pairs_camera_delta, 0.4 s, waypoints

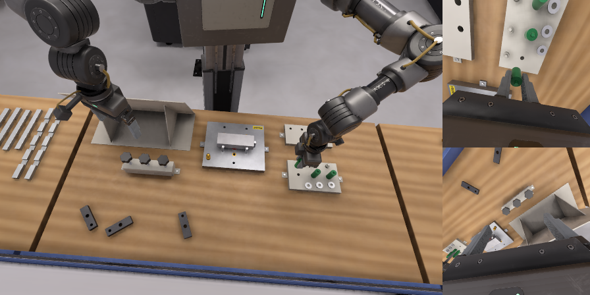R -278 -62 621, -3 48 88, -88 -42 20, 110. L 291 54 841, -3 49 87, -7 87 -49, 21. Base. Camera 857, 3 -48 -88

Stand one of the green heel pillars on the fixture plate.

R: position x=-1 y=+0 z=+1 | L: position x=-132 y=-101 z=+18 rotation rx=+0.3 ry=+0.0 rz=+0.0 grip=-21 | base forward=+0 left=+0 turn_left=+0.0
